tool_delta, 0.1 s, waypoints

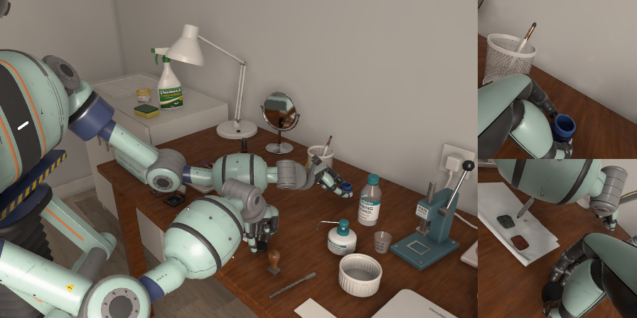R 32 624 771, 0 100 -2, 50 2 87, 28, tips 15 23 125, 24 64 126, 6 67 125, -10 40 60. L 290 622 997, 81 58 -12, -15 0 -99, 20, tips 15 -22 124, 16 -69 125, 6 -45 63, -10 -42 56. Camera 1412, -1 46 89, 100 3 0

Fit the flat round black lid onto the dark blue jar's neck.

R494491452499500501486t501509499i499496499m500497499r500501497 L503525455501499501485t500488498i501512497m500500501r500501500
